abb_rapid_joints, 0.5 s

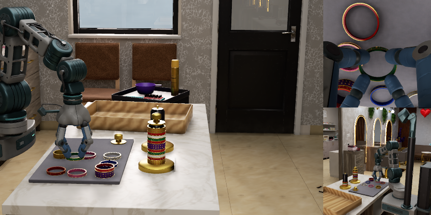R joints 42 -14 5 121 0 54 -90, 458 -255 961, 0 0 -100, 46 89 0, 39, tips 0 -28 156, 29 0 155, 0 30 156, -29 0 155. Torso joints 593. Base. Camera 983 -1840 1494, -15 96 -23, 99 15 0
MoveAbsJ [42.1,-14.5,5.0,121.1,0.0,54.2,-90.3], vmax, fine, tool0;
g_MoveTo 38.7;
Set_thumb [0.0,-27.6,155.7];
Set_index [28.9,0.0,155.3];
Set_middle [0.0,30.1,155.7];
Set_ring [-28.9,0.0,155.5];
Set_torso [592.5];
Set_base [0.0,0.0,0.0];

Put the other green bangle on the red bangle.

MoveAbsJ [38.3,-11.1,24.8,92.6,0.0,62.6,-89.9], vmax, fine, tool0;
g_MoveTo 23.7;
Set_thumb [0.0,-22.6,153.7];
Set_index [19.8,0.0,151.5];
Set_middle [0.0,20.2,151.8];
Set_ring [-19.0,0.0,151.6];
Set_base [-0.1,0.0,0.0];
